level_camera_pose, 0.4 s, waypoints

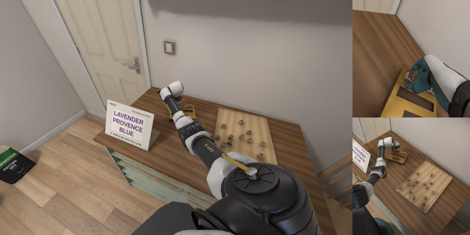R -7 571 722, 0 100 0, 1 0 100, 14, tips 15 26 124, 15 68 125, 6 44 67, -10 40 59, -22 41 53. Base. Head -40 42. Camera 1470, 1 69 72, 100 -2 0
R498643430500600500501500600014t500500500i500500500m500500500r500500500l500500500 B500500500 E500500

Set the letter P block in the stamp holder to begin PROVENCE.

R499632428502600500490501600016t500498500i499502500m500500505r500500505l501498507 E501500
